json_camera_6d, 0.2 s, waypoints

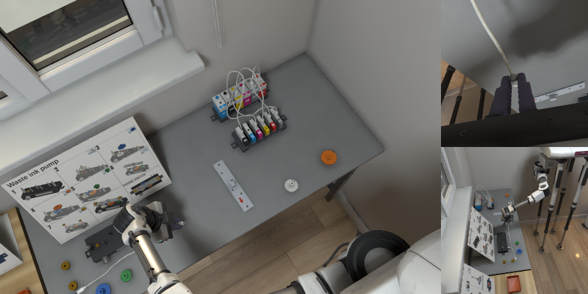R -137 242 1182, 47 22 85, -28 -88 38, 11. Base. Camera 1245, -8 -38 -92
{"arm": {"position": [-0.137, 0.242, 1.182], "rotation": [-0.835, 0.421, 0.355, -0.280, -0.880, 0.384], "gripper": 0.011}, "base": [0.000, 0.000, 0.000]}

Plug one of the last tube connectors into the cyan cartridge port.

{"arm": {"position": [-0.100, 0.178, 1.146], "rotation": [-0.954, 0.178, 0.243, -0.073, -0.920, 0.385], "gripper": 0.000}, "base": [0.000, 0.000, 0.000]}
